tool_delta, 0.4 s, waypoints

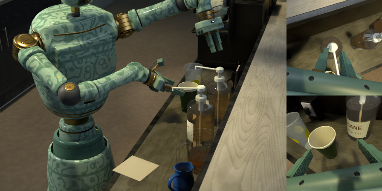R 112 829 1875, 83 49 27, 30 1 -95, 110. L 273 642 1831, 27 89 -36, -79 -1 -61, 28. Camera 964, -1 42 91, 100 4 0

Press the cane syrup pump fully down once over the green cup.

R500500500 L500500499500500500494
